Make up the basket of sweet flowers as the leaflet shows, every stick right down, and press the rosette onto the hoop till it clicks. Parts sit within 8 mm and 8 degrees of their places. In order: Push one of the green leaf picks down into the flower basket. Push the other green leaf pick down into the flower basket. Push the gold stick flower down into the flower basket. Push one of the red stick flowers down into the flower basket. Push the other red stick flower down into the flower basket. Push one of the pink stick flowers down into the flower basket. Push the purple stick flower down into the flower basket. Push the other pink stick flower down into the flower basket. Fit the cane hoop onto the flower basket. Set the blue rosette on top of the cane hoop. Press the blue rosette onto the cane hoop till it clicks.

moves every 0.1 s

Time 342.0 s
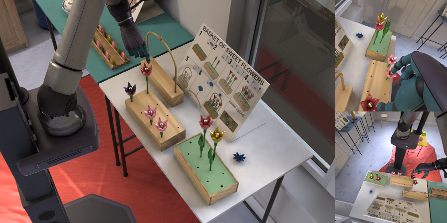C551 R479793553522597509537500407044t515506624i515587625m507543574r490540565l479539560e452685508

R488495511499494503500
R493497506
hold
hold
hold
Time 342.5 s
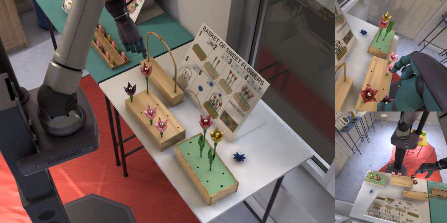C551 R475792556519598509542500409044t515506624i515587625m507543574r490540565l479539560e451685508

R500500496501498499500t500507500i500493500
R500500493501496498500t500513500i500487500
R500501490503491495500i500487500
R500501489505487492500t500510500i500488500
R500501487506483490500t500509500i500490500
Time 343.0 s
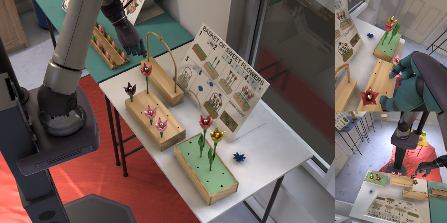C551 R476792554524596515551500414023t514520624i515571625m507543574r490540565l479539560e449683506

R500501487508481489500t500508500i500496500
R500501487509480488500t500504500i500498500
R500501487509480488500t501500500i501496500m499500499r500500499l500500499
R500500487510480489500t500502500i500497500m499500500r500500501l500500501
R501500487511480490500r499500500l500500499
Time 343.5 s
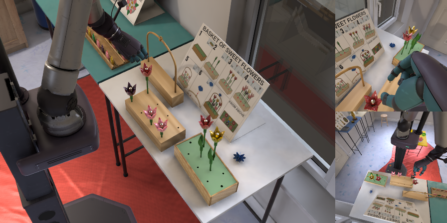C551 R477793550532588535573500432014t515526624i515566625m506543573r490540566l479539560e443677500

R501500487511480491500t500503500m500500501r500500501l500500501
R501501487512479491500i500497500m501500500r500500499l500500499
R501501487512479492500t500499500i499500500m500500501r500500501l500500501
R501501487512479493500t500501500i500501500
R501500487513480494500r500500501
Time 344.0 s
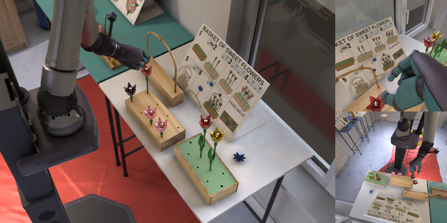C551 R478793546529577558590500456012t515527624i515565625m506543574r490540566l478539560e440673496

R502501487513480494500t500501500i500501500
R501501487514480495500l500500499
R502501488514480496500
R501500489513481498500
R501500489511484499500
